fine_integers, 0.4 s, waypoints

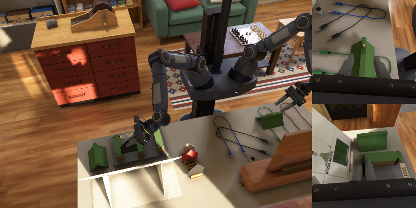R 489 -687 136, 0 -79 -61, -100 -1 0, 5. L 436 185 115, -1 -72 -69, -100 1 0, 46. Base. Camera 1259 -671 1148, -70 13 -70, 22 98 -4
48945,-68707,13647,16824,-16711,8204,511,43560,18491,11539,17420,-17480,7377,4575,0,0,0

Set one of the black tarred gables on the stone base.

48950,-68727,12641,16771,-16687,8344,0,43540,18543,11508,17458,-17452,7404,4575,-14,3,-2
